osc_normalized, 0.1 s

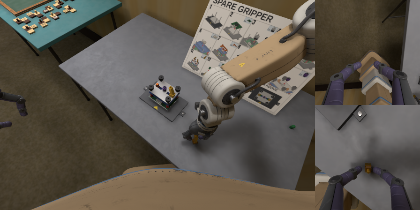R 257 -172 40, 0 0 -100, 2 -100 0, 26, tips 0 -22 146, 0 21 146. L 308 398 219, 0 0 -100, 68 -73 0, 29, tips 0 23 146, 0 -22 146. Base. Head -5 60. Camera 86 -4 619, 50 -4 -87, -8 -100 0

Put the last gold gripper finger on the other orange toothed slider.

[0.002, -0.004, -0.001, -0.004, 0.004, 0.014, 0.59, 0.000, 0.000, 0.000, 0.000, 0.000, 0.000, 0.000, 0.000, 0.000, 0.000, 0.000, 0.000, 0.54, 0.000, 0.000, 0.000, 0.000, 0.000, 0.000, 0.000, 0.000, 0.000, 0.000, 0.000]
